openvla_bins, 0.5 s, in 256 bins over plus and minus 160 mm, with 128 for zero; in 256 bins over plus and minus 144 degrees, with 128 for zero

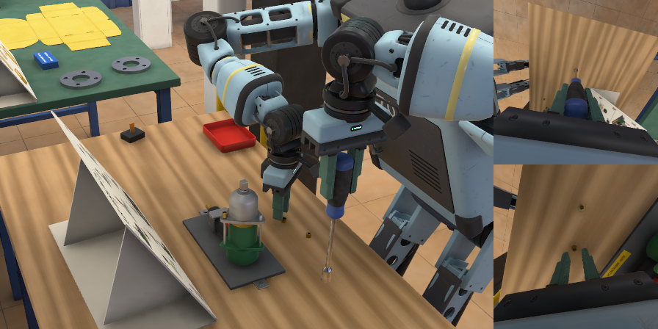R 73 99 1432, -3 86 51, -41 46 -79, 23. L 132 31 955, -3 86 52, -90 20 -39, 29. Base. Camera 849, 2 -86 -51

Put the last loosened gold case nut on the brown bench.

108 61 54 128 114 119 53 128 128 128 128 128 128 0 128 128 128
